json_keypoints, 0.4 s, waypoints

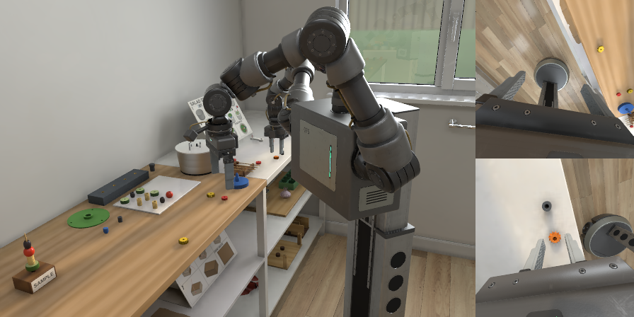R -79 -742 40, 0 0 -100, -61 79 0, 40. L 454 55 301, 0 0 -100, 0 -100 0, 110. Base. Camera 770 1078 743, -31 -88 -34, -94 35 -4
{"right": {"points": [-78.6, -742.7, 160.2, -60.6, -765.9, 40.0, -97.1, -718.7, 40.3]}, "left": {"points": [453.9, 55.0, 421.0, 453.9, -10.0, 300.9, 453.8, 120.0, 301.0]}, "base": [0.0, 0.0, 0.000]}

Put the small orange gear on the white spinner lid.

{"right": {"points": [-77.7, -742.8, 136.5, -56.9, -763.4, 16.4, -99.2, -721.4, 16.6]}, "left": {"points": [453.9, 55.1, 420.9, 454.0, -9.9, 300.9, 453.8, 120.1, 300.9]}, "base": [-0.1, 0.0, 0.000]}
